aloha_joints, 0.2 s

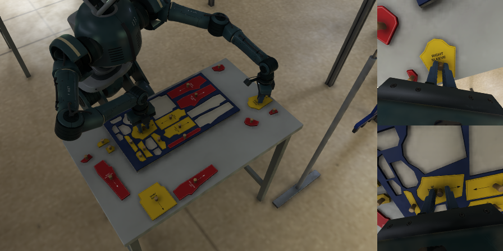R joints 92 41 -113 131 -103 73 106, 311 -135 830, 0 0 -100, 26 97 0, 24. L joints 79 32 -86 43 85 -81 -128, 613 336 821, 0 0 -100, -65 76 0, 13. Torso joints 355. Base. Camera 1004 -690 1998, -38 47 -80, 78 63 0
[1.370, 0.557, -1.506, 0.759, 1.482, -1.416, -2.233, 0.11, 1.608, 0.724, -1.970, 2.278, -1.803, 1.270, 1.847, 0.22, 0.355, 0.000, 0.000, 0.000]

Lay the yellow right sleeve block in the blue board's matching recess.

[1.396, 0.573, -1.499, 0.790, 1.481, -1.449, -2.219, 0.00, 1.628, 0.731, -1.953, 2.290, -1.774, 1.285, 1.844, 0.22, 0.355, 0.000, 0.000, 0.000]
